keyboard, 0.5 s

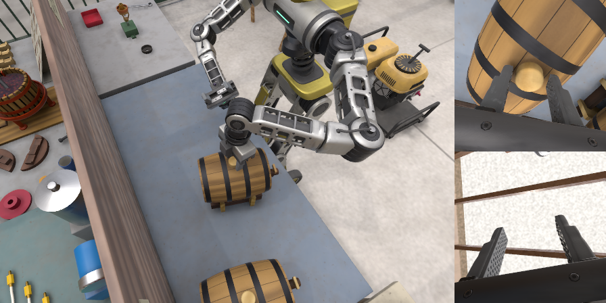R -43 568 535, -13 -81 -57, 89 -35 29, 60. L 11 687 370, -6 100 -5, 55 -1 -83, 42. Base. Camera 1708, -1 86 50, 100 1 0

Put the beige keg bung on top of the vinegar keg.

L> a2 r14 s1 i3 l3
